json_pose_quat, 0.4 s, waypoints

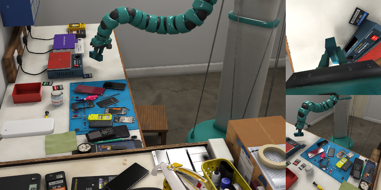R 519 -645 835, 4 -36 -93, 98 -16 10, 24. Camera 1846 610 1701, -69 -49 -53, -58 81 1
{"arm": {"position": [0.519, -0.645, 0.835], "rotation": [0.151, 0.754, 0.631, -0.102], "gripper": 0.024}}

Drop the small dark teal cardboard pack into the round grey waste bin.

{"arm": {"position": [0.508, -0.502, 0.856], "rotation": [0.143, 0.839, 0.526, 0.001], "gripper": 0.000}}
